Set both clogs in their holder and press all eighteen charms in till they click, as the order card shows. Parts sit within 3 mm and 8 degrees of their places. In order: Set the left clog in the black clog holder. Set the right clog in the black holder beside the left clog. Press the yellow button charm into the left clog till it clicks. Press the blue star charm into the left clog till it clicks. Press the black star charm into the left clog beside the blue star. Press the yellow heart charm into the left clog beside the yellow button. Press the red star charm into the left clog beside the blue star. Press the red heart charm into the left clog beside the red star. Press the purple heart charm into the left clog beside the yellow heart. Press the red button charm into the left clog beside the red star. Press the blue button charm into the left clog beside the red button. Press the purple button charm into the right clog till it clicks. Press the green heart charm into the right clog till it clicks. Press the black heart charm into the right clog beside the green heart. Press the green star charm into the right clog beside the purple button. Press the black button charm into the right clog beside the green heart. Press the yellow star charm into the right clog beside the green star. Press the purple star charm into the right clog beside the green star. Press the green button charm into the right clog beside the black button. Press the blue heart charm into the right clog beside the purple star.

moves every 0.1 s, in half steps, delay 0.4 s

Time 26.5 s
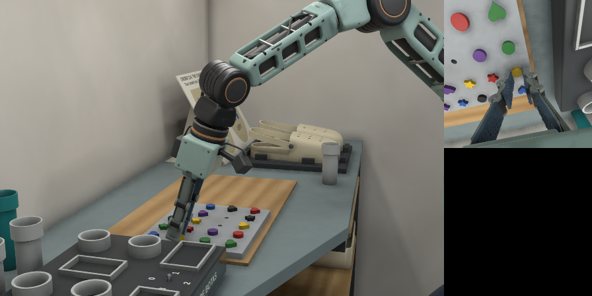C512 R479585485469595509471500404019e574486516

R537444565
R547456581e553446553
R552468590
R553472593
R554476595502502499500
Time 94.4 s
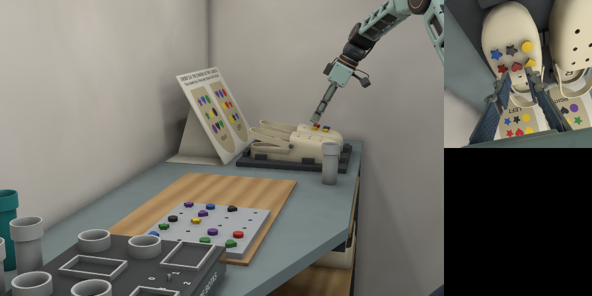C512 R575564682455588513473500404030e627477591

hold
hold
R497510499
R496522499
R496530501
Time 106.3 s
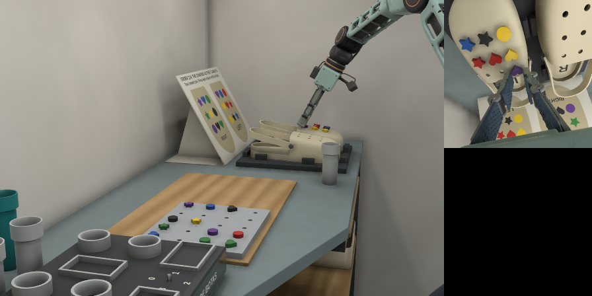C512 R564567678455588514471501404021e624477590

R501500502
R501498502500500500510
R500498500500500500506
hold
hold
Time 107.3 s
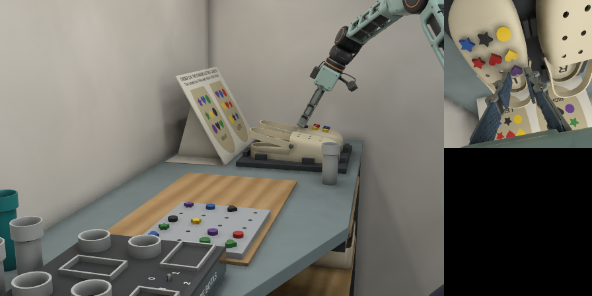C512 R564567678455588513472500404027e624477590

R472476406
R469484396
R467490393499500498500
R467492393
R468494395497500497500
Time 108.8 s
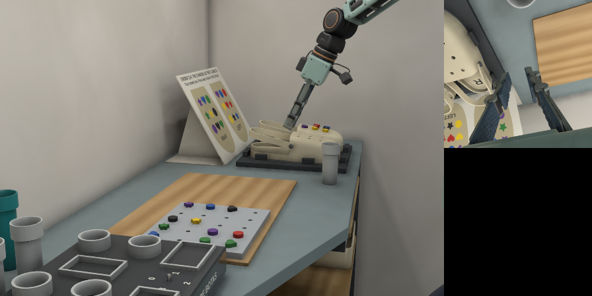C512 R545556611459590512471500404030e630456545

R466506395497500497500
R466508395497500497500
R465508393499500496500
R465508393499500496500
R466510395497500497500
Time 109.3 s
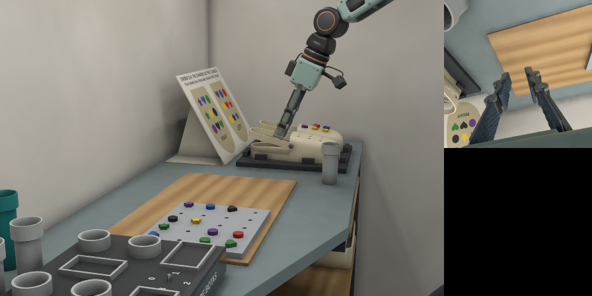C512 R535557581462592512471500404030e632455537

R464512394497500497500
R464512396
R467514397497500499500
R466514395497500497500
R466518395
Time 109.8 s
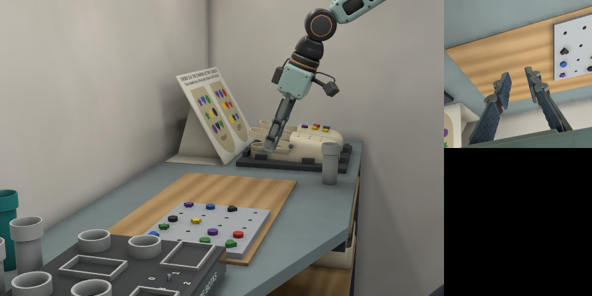C512 R526560552465593511471500404030e629455535

R464520396
R465524398
R467528399497498499500
R469532403e431530480
R470538413e434532477
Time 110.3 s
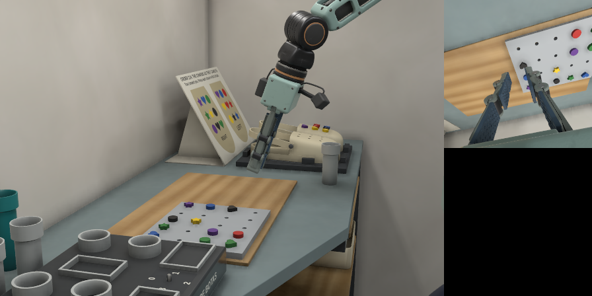C512 R517564523468594509471500404030e615458536

R477546432e446530475
R485546454
R494538477
R497528492
R500514500
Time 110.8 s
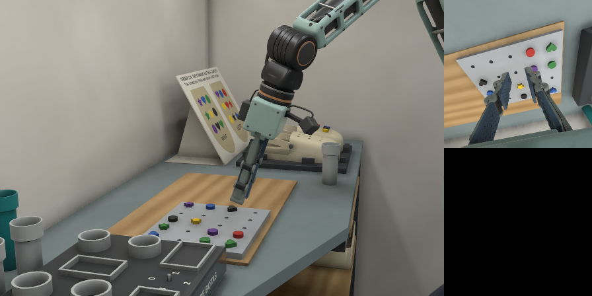C512 R509571498470595509471499404030e596466530

R501504502500500500500
hold
hold
R503514501
R503526501
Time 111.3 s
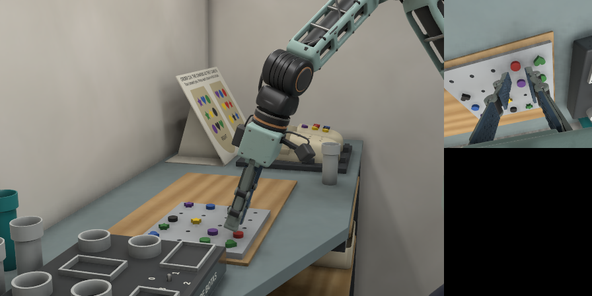C512 R506581489469595508471499404030e590470526

R500522500
hold
R500500500
R500500500500500500479
hold
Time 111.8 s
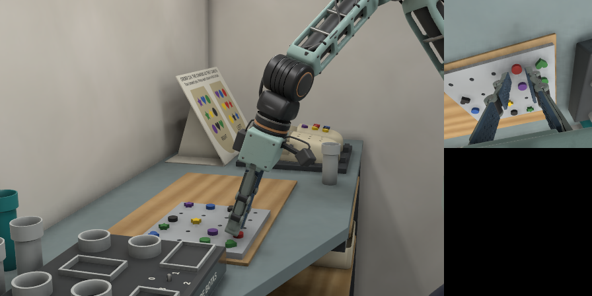C512 R506584489469595508471499404030e589470526

hold
hold
hold
hold
R500496500
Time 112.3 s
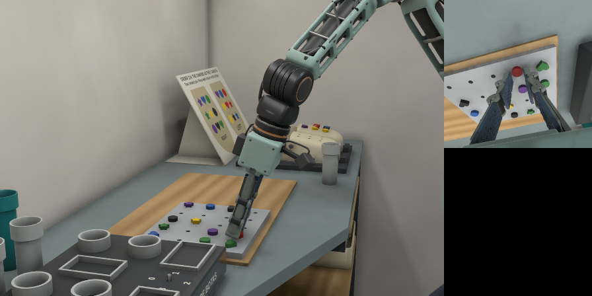C512 R506585489469595509471499404023e588471526

R500482500
R501464504
R508450521
R515442541
R525444568
R530456587
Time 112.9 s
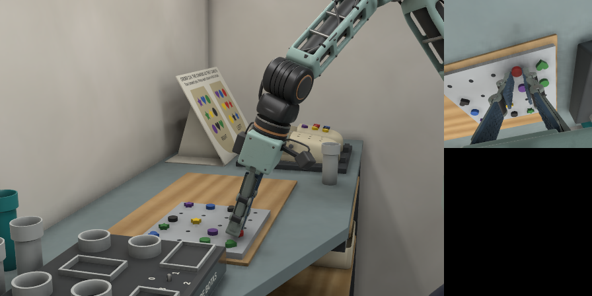C512 R506584489469595508471499404019e589470526

R531466597500500500500
R533472597
R534476598
R533480603503502501500
R533482603
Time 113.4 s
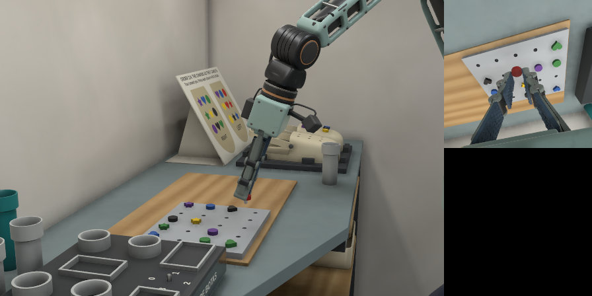C512 R511569504469595508471499404019e603462533

R534482598503500501500
R534484600
R534486600501500502500
R533488603501500502500
R535488602503500503500
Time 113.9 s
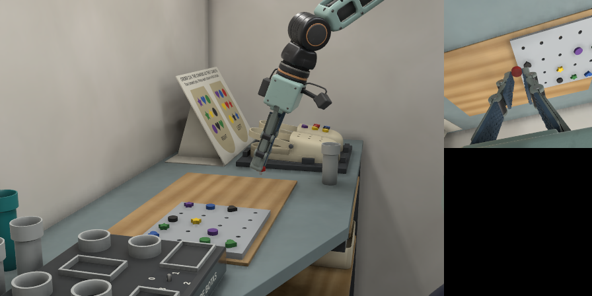C512 R520563531467594509471499404019e620456536

R533490601
R533490603503500501500
R533492601501500504500
R535492602
R534492600503500503500
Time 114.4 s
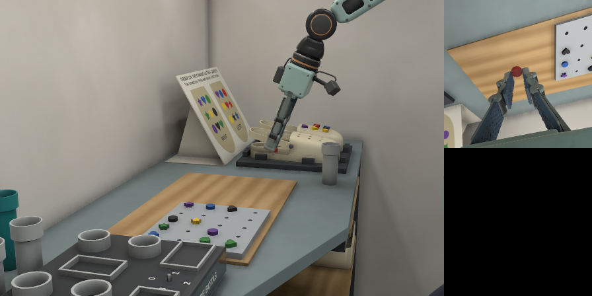C512 R529559559465593509471499404019e631455535

R533494601
R533494603501500502500
R533494603501500504500
R533496601
R533496603503500503500
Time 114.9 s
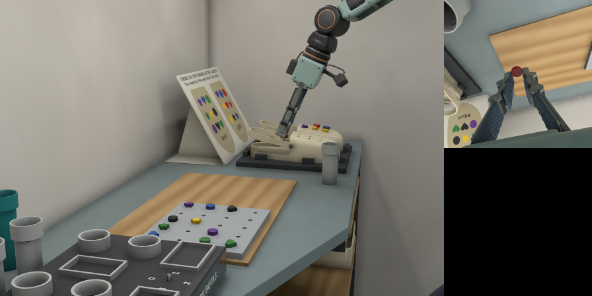C512 R538556588462592510472499404019e632455538

R533498603501500504500e493510550
R533496603501500504500
R533498603
R531500604503500503500
R534500605
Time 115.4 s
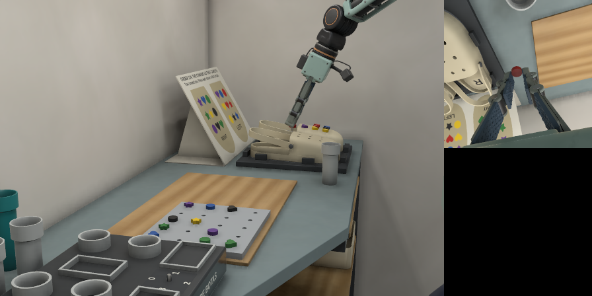C512 R547555616459591511472499404019e629456547

R533500603501502504500
R531502604
R531504604
R531506604503500501500
R531508602503500503500
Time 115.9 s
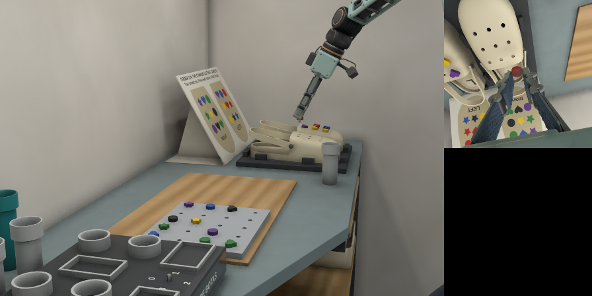C512 R557554645457590512473500404019e626461564

R529510598
R527514592
R520522573
R512526551
R504526528
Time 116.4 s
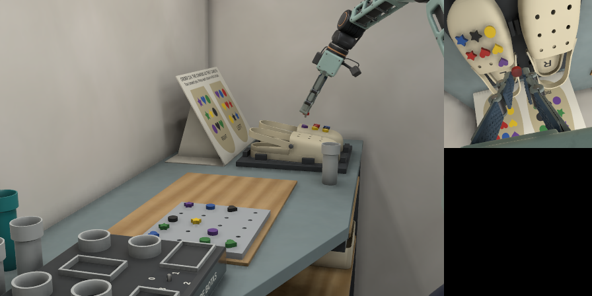C512 R565555670456589512473499404019e625472584

R497524510
R496512501
hold
R500500500
hold
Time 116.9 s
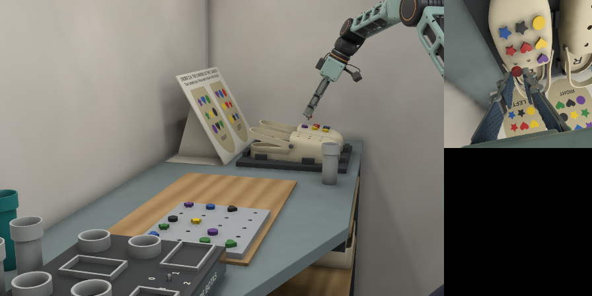C512 R570562691455588512473500404019e625485598

hold
R499504498
R497506499
R497508499
R497510499
R498512501
R498514501
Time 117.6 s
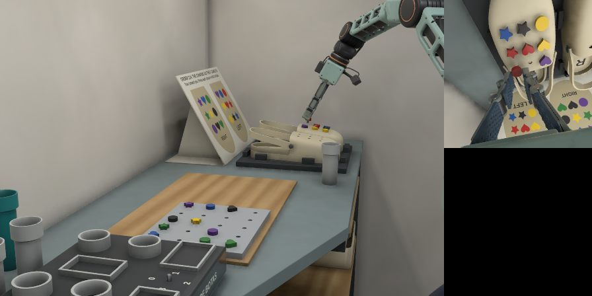C512 R570564691455588513472500404019e625485599

hold
hold
R500502500
hold
hold
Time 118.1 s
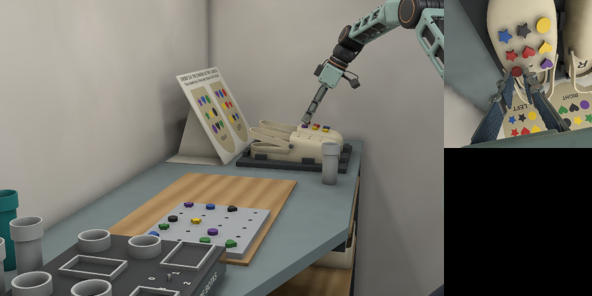C512 R569567691455588513472500404019e624486599

hold
R498516501
R496530501
R496530501
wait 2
R498516501
R501502502
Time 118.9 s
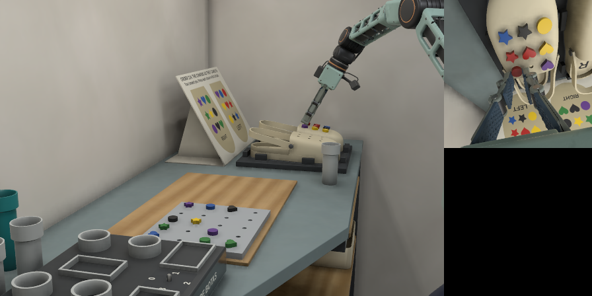C512 R569567691454588514472501404019e625486599

R503500501
R503498501500500500510
R500498500500500500505
hold
hold
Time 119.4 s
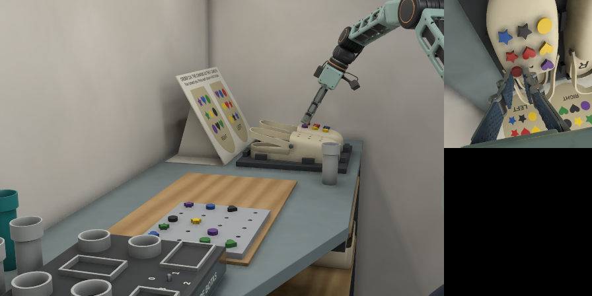C512 R569567691455588513472500404019e625486599

R502498499
R504484499
R501468491500500500506
R490464465
R475470437
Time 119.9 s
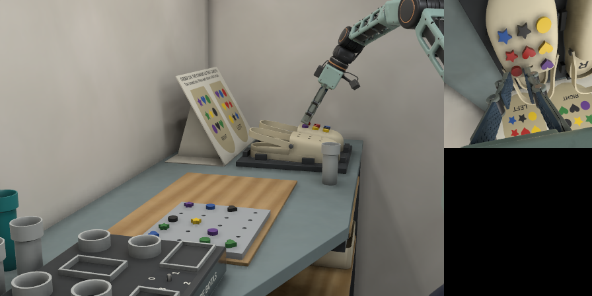C512 R569567691455588513472500404024e625486599

R463476416
R457482405499500498500
R454488402
R453492400499500496500
R454496404
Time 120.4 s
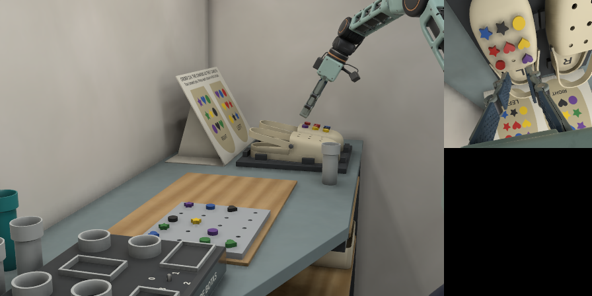C512 R566559681455588513472500404030e625479592

R452496405497500497500
R452498403497500497500
R454498404499500496500
R453500400499500496500
R452500403496500495500
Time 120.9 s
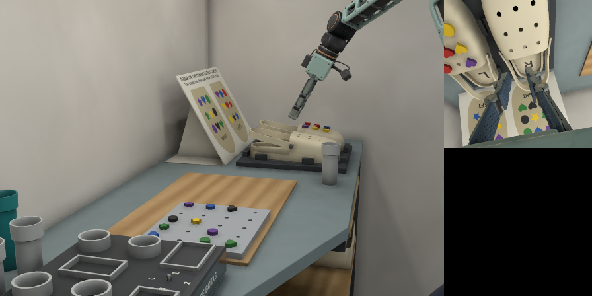C512 R553557654456589513472501404030e623466573

R452502405
R452504403499498496500
R454504404499498496500
R452506403498500494500
R452506403
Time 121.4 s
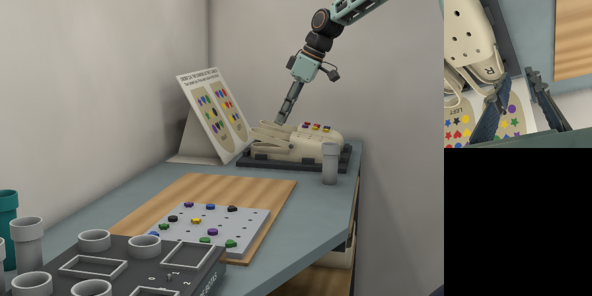C512 R540556627460591512471500404030e622460558

R452508403499500496500
R452508403496500495500
R452510405
R452512405499500496500
R452512405499500496500
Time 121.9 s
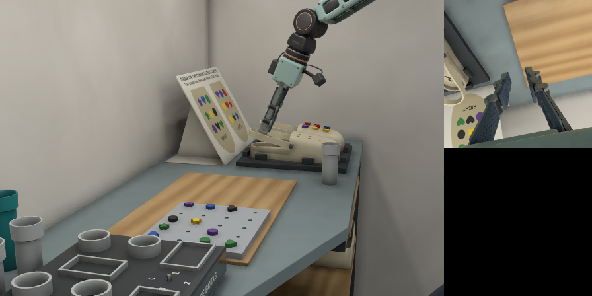C512 R527558600463592511471500404030e621458549

R450514403
R452514405497500499500
R452518403
R454520408499500498500
R453526406499500498500
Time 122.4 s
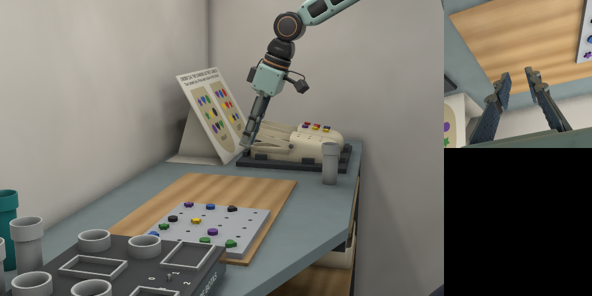C512 R514561573467594510471500404030e615459544

R454530408499500498500
R455536412
R461540423
R470544441
R479546461
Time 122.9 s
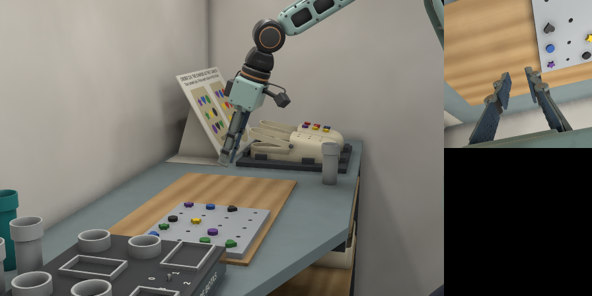C512 R502566550469595510470500404030e604462539

R492538484
R499526496
R500512500
R500504500
hold
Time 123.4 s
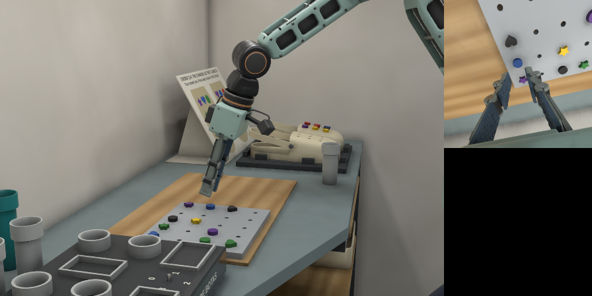C512 R492579531470595509470500404030e591469533

hold
R498514501
R497524499
R497520499
R500508500
hold
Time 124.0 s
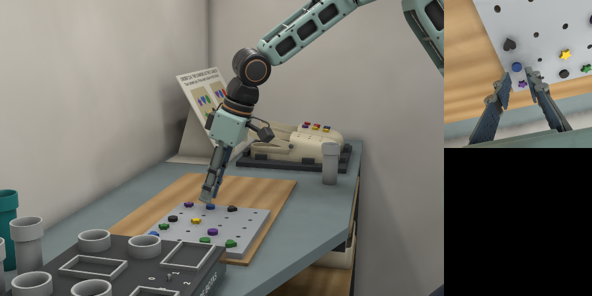C512 R492581530469595509471500404030e589470533

hold
R500500500500500500479
hold
hold
hold
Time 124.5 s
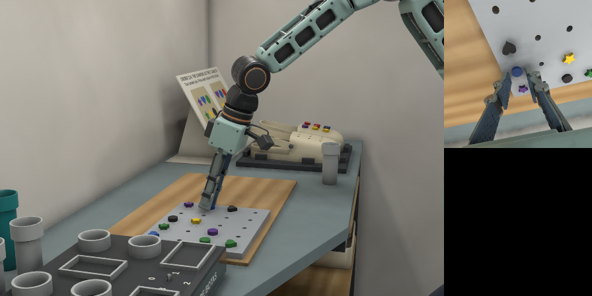C512 R492585530469595509470500404030e587471532

R500496500
R500482500
R501466504
R508448516
R517438534
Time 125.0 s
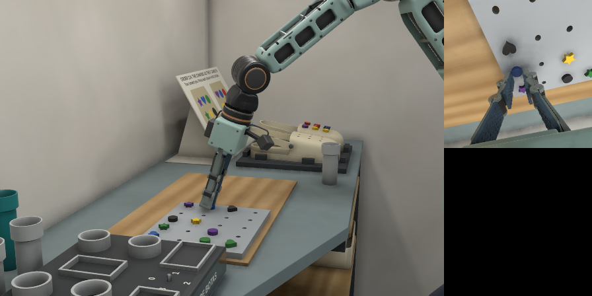C512 R492585530469595509470500404019e587471532

R530442559
R541454577
R545460588
R547468589501500502500
R549474593
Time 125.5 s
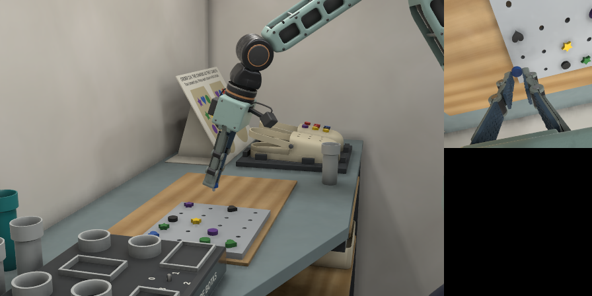C512 R495573536469595509471500404019e594467534

R549476593501500502500
R547480594501500502500
R547482594
R549484593503500501500
R547486594503500503500
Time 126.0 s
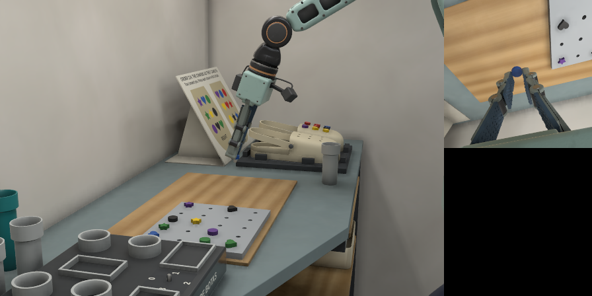C512 R507563560467594509471499404019e608461541

R547486594501500504500
R549490593501500504500
R549490595
R548490595503500503500
R548492595503500503500
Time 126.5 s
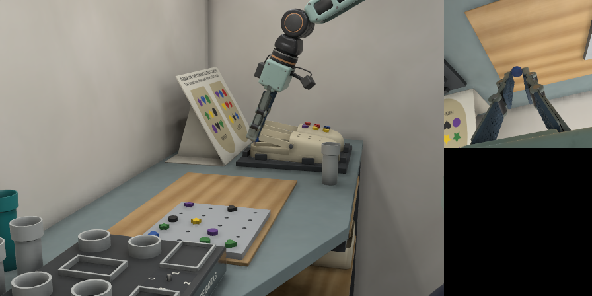C512 R520558586464593510471499404019e618458545

R548492595501502504500
R548492595501502504500
R547496594503500503500
R547496594504500505500
R547498594
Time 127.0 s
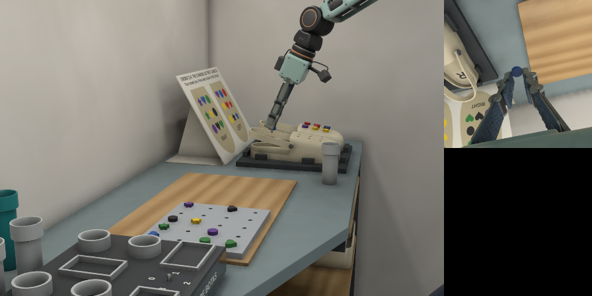C512 R534556613461591512471500404019e622458550

R548498595501500504500e507516553
R548500595501500504500
R548500595501500504500
R545502594
R545504594503502503500
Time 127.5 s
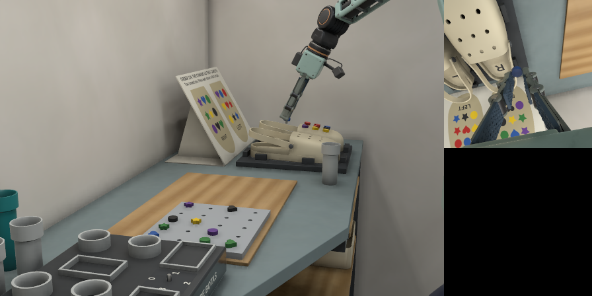C512 R547554639458590513472501404019e622460560

R547506594
R544510591501500502500
R538516586
R528524566
R518528544
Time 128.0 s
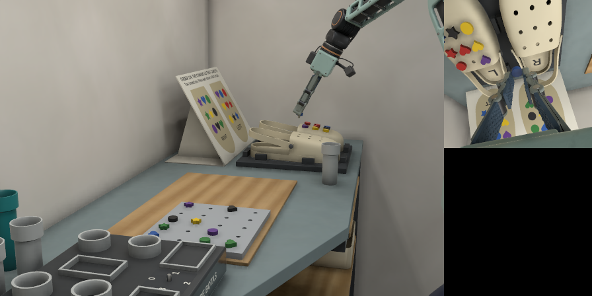C512 R560555666456589514471501404019e624467576

R506528523
R499524509
R496512499
hold
hold
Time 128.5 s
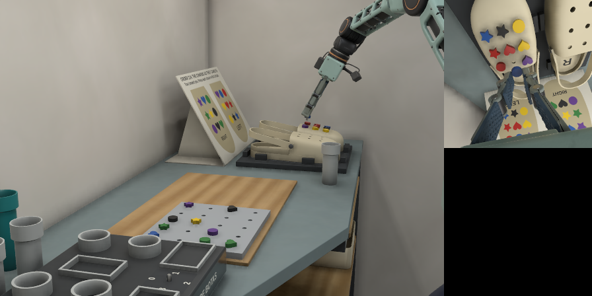C512 R568561684455588513472500404019e625478592

hold
R502506499
R502510499
R500512500
R498512501
R498508501
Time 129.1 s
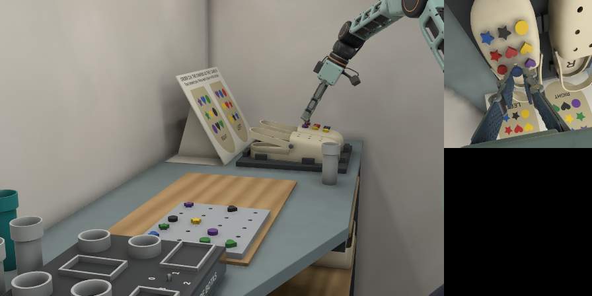C512 R568563684455588514471501404019e624479593

hold
hold
hold
R500498500
hold
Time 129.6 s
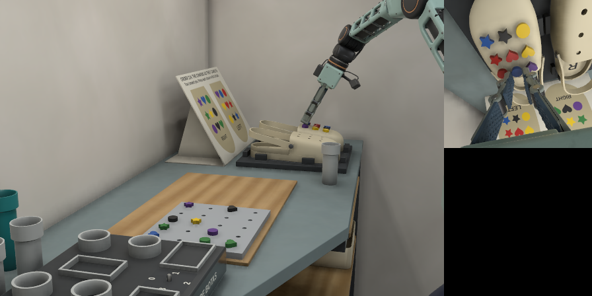C512 R568566684455588514471501404019e624480593

R500498500500500500510
R500500500500500500505
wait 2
R500498500500500500506
R500492500
R498484501
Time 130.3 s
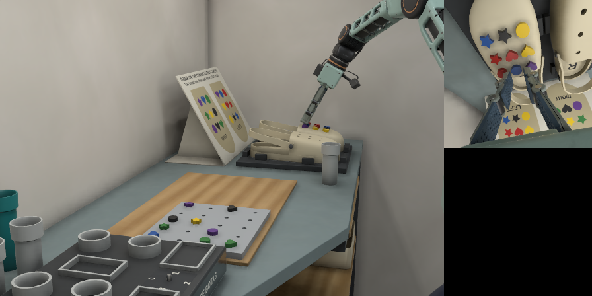C512 R568565684455588514471501404028e624480593

R498488501
hold
hold
R500500500500500500470
hold
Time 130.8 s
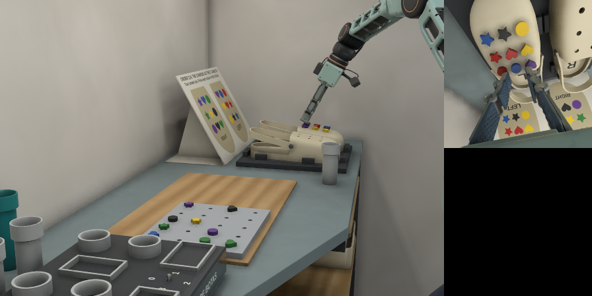C512 R567564684455588514471501404030e624480593

hold
hold
hold
hold
R498504501
